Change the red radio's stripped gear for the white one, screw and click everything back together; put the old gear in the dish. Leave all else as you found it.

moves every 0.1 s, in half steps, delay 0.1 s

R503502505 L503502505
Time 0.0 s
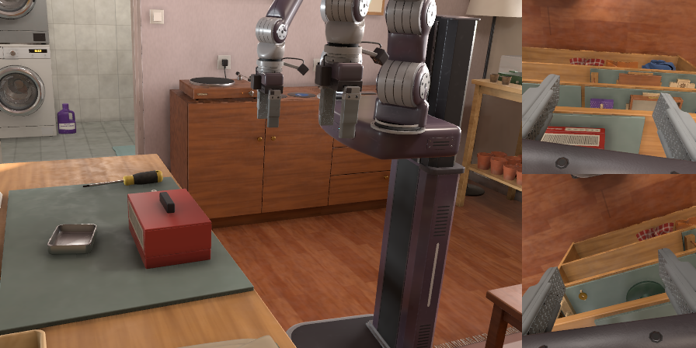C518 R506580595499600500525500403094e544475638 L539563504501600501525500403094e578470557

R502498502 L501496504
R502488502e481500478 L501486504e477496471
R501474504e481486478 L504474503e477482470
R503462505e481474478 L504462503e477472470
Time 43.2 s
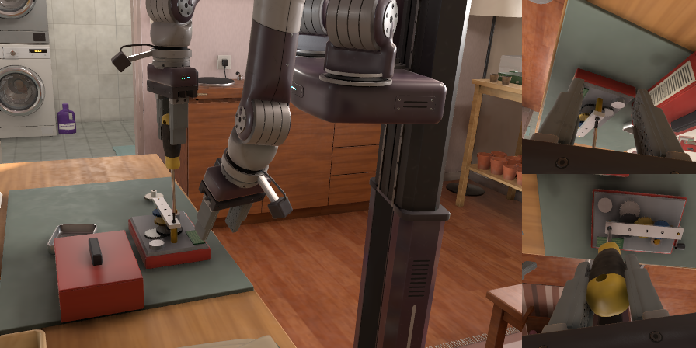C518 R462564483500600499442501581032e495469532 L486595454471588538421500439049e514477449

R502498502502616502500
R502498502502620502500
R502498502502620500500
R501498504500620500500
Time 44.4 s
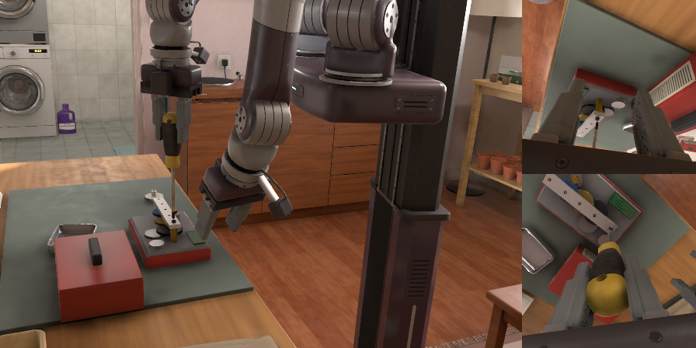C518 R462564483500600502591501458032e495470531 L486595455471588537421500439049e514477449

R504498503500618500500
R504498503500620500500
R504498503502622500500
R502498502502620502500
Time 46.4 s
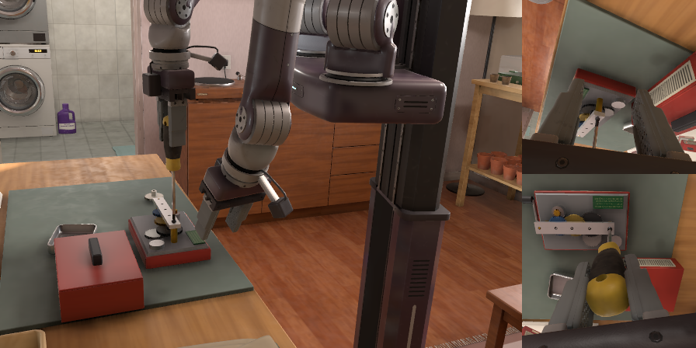C518 R462566483501600501565500424032e495471531 L486595455471588537421500439049e514477449

R502502502500378500500
R502502502500378502500
R501502504500376502500
R501502504500378500500
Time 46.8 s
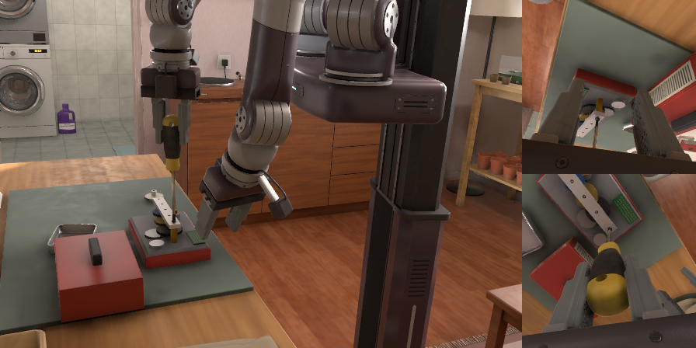C518 R462565483499600501600501503032e495471531 L486595455471588537421500439049e514477449

R501502504500378500500
R502502502500376500500
R502502502500376500500
R501502504500378500500
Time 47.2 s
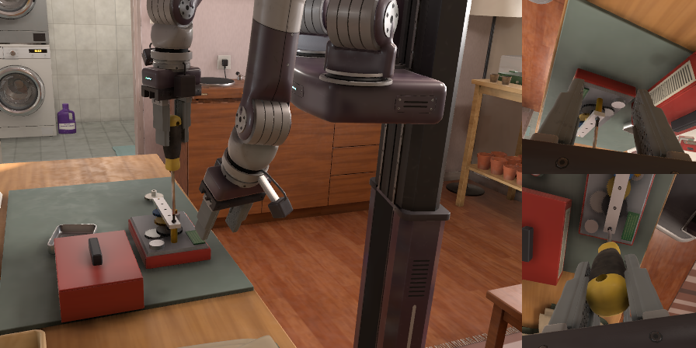C518 R462565482499600500560501580032e495470531 L486595455471588537421500439049e514477449

R501502504498378500500
R501502504498378500500
R502502502500378500500
R502502502500386500500
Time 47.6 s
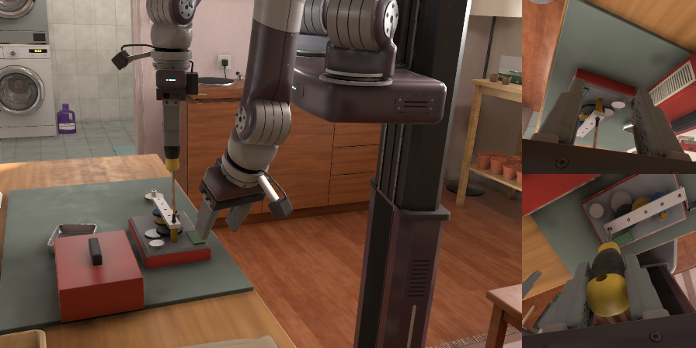C518 R462565483500600499475501597032e495470532 L486595455471588537421500439049e514477449

R502502502500428500500
R501502504500470500500
hold
hold
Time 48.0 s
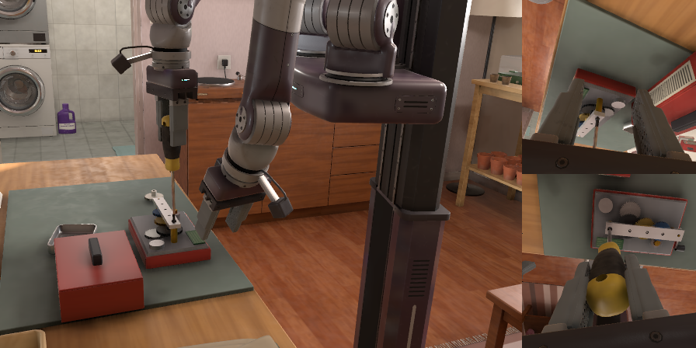C518 R462565482500600499437501578032e495470532 L486595455471588537421500439049e514477449

R502494502
R502488502500508500500
R502488502500550502500
R503494505500594502500
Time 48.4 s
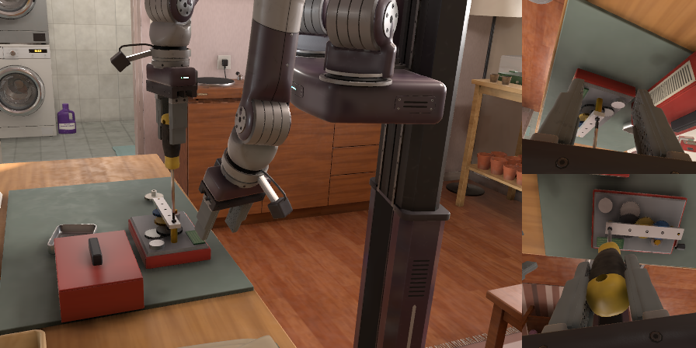C518 R462564482500600499442501582032e495469532 L486596454471588538421500439049e514477449

R503496505502616500500
R502498502502620500500
R502498502502620500500
R502498502500620502500
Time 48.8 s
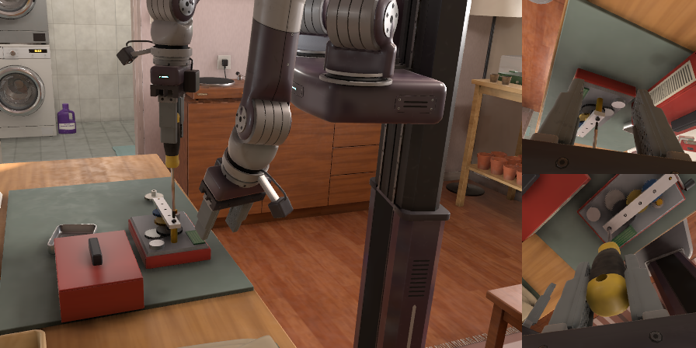C518 R462564483499600500522500598032e495469532 L486595455471588537421500439049e514477449

R502498502500622502500
R501498504502620500500
R501496504502620500500
R502498502500620500500
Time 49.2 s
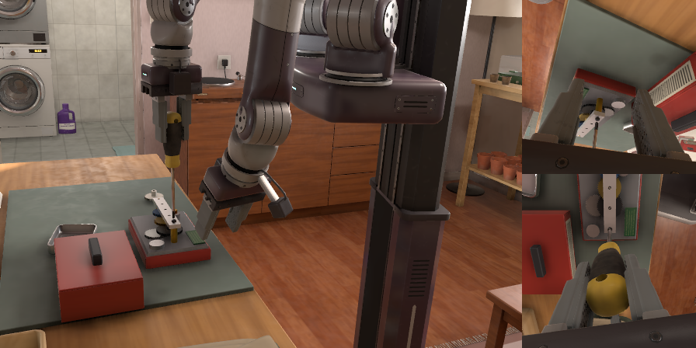C518 R462564483499600501590500545032e495469531 L486595455471588537421500439049e514477449

R504498503500620500500
R504498503502622500500
R504498503502620502500
R502498502500620502500
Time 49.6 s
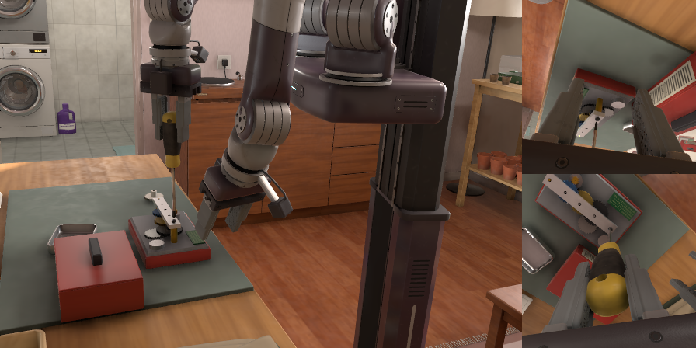C518 R462564483500600502591501459032e495470531 L486595455471588537421500439049e514477449

R502498502500620502500
R502498502500622500500
R504498503500620500500
R504496503500620502500
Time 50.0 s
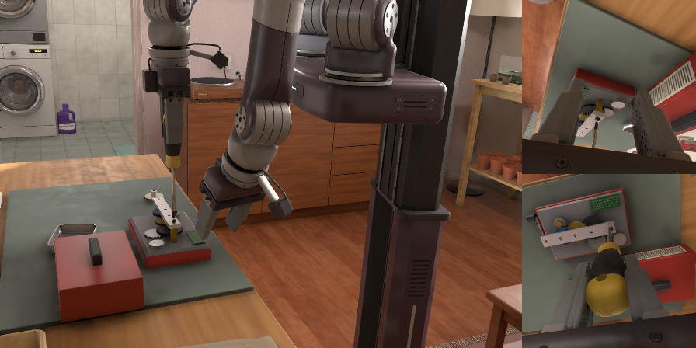C518 R462564483501600502525501403032e495470531 L486595455471588537421500439049e514477449

R502496502502622502500
R502498502500622500500
R502498502500620500500
R502498502500608502500
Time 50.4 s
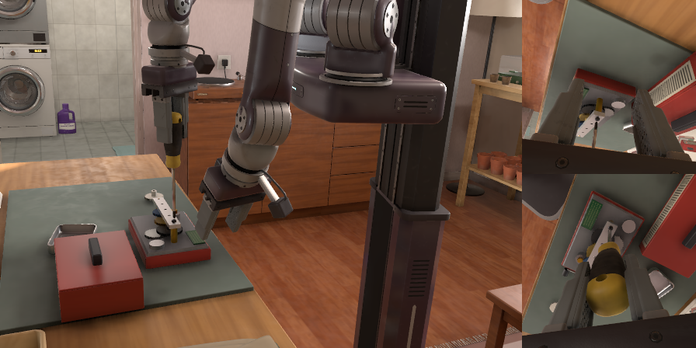C518 R462564483502600500441501419032e494470532 L486595455471588538421500439049e514477449

R504504503500552502500
R504512503500488500500
R502508502500452500500
R502502502500436500500
